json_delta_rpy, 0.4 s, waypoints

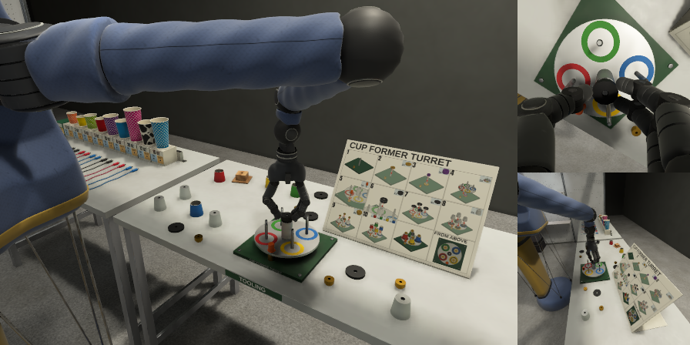R 618 -438 130, 0 -1 -100, 57 -82 0, 30, tips 0 -27 177, 15 26 178, -15 25 178. Base. Camera -248 -944 710, 75 53 -40, 57 -82 -2

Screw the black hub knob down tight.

{"arm": {"position": {"x": 1.5, "y": -0.1, "z": 0.1}, "rotation": {"roll": 0.1, "pitch": 0.2, "yaw": -28.8}, "grip": 0.08, "thumb": {"thumb_x": 0.0, "thumb_y": 12.5, "thumb_z": -3.8}, "index": {"index_x": 0.0, "index_y": -6.3, "index_z": -2.1}, "middle": {"middle_x": 0.0, "middle_y": -7.1, "middle_z": -2.5}}}
